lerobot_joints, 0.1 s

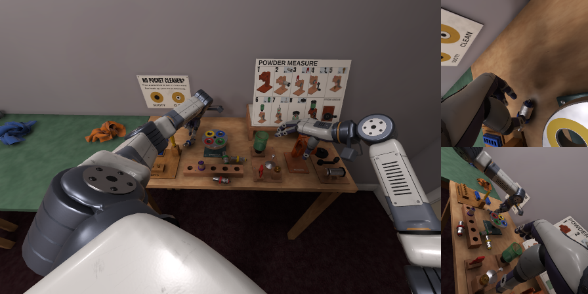R joints 58 1 -46 68 82 -69 -46, 577 149 1056, 0 34 -94, -1 94 34, 96, tips 15 -12 123, 21 106 124, 4 106 125, -13 107 122, -28 104 102. L joints 42 48 -31 51 28 -90 45, 506 612 865, -48 -12 -87, -37 -87 33, 22, tips 15 -21 124, 15 -73 125, 7 -43 74, -10 -40 65, -22 -39 60. Torso joints 772. Base. Head 42 47. Camera 109 53 1484, 51 46 -73, 67 -74 0
{"right_j1.pos": 58.4, "right_j2.pos": 1.5, "right_j3.pos": -45.8, "right_j4.pos": 68.2, "right_j5.pos": 81.8, "right_j6.pos": -69.4, "right_j7.pos": -46.5, "right_grip.pos": 100, "right_thumb_x.pos": 15.0, "right_thumb_y.pos": -12.0, "right_thumb_z.pos": 123.1, "right_index_x.pos": 21.1, "right_index_y.pos": 105.7, "right_index_z.pos": 124.2, "right_middle_x.pos": 3.9, "right_middle_y.pos": 106.3, "right_middle_z.pos": 125.3, "right_ring_x.pos": -12.5, "right_ring_y.pos": 106.7, "right_ring_z.pos": 121.6, "right_little_x.pos": -28.1, "right_little_y.pos": 104.4, "right_little_z.pos": 102.2, "left_j1.pos": 42.4, "left_j2.pos": 47.9, "left_j3.pos": -30.6, "left_j4.pos": 50.9, "left_j5.pos": 28.1, "left_j6.pos": -90.0, "left_j7.pos": 44.7, "left_grip.pos": 23, "left_thumb_x.pos": 15.1, "left_thumb_y.pos": -20.9, "left_thumb_z.pos": 124.0, "left_index_x.pos": 15.0, "left_index_y.pos": -72.5, "left_index_z.pos": 125.3, "left_middle_x.pos": 6.7, "left_middle_y.pos": -43.1, "left_middle_z.pos": 73.8, "left_ring_x.pos": -9.9, "left_ring_y.pos": -39.8, "left_ring_z.pos": 65.4, "left_little_x.pos": -21.6, "left_little_y.pos": -39.2, "left_little_z.pos": 59.7, "t1.pos": 772.1, "forward.pos": 0.0, "left.pos": 0.0, "turn_left.pos": 0.0, "pan.pos": 41.9, "tilt.pos": 46.7}

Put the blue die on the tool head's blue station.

{"right_j1.pos": 58.4, "right_j2.pos": 1.5, "right_j3.pos": -45.7, "right_j4.pos": 68.2, "right_j5.pos": 81.8, "right_j6.pos": -69.4, "right_j7.pos": -46.5, "right_grip.pos": 100, "right_thumb_x.pos": 14.9, "right_thumb_y.pos": -12.0, "right_thumb_z.pos": 123.1, "right_index_x.pos": 21.1, "right_index_y.pos": 105.6, "right_index_z.pos": 124.3, "right_middle_x.pos": 3.9, "right_middle_y.pos": 106.3, "right_middle_z.pos": 125.3, "right_ring_x.pos": -12.6, "right_ring_y.pos": 106.7, "right_ring_z.pos": 121.6, "right_little_x.pos": -28.1, "right_little_y.pos": 104.3, "right_little_z.pos": 102.2, "left_j1.pos": 47.4, "left_j2.pos": 42.2, "left_j3.pos": -31.7, "left_j4.pos": 40.6, "left_j5.pos": 19.8, "left_j6.pos": -96.4, "left_j7.pos": 63.4, "left_grip.pos": 23, "left_thumb_x.pos": 14.7, "left_thumb_y.pos": -20.1, "left_thumb_z.pos": 124.1, "left_index_x.pos": 15.0, "left_index_y.pos": -72.9, "left_index_z.pos": 125.4, "left_middle_x.pos": 6.6, "left_middle_y.pos": -43.3, "left_middle_z.pos": 73.5, "left_ring_x.pos": -9.9, "left_ring_y.pos": -39.8, "left_ring_z.pos": 65.5, "left_little_x.pos": -21.4, "left_little_y.pos": -39.2, "left_little_z.pos": 59.7, "t1.pos": 772.1, "forward.pos": -0.1, "left.pos": 0.1, "turn_left.pos": 0.0, "pan.pos": 41.8, "tilt.pos": 46.7}
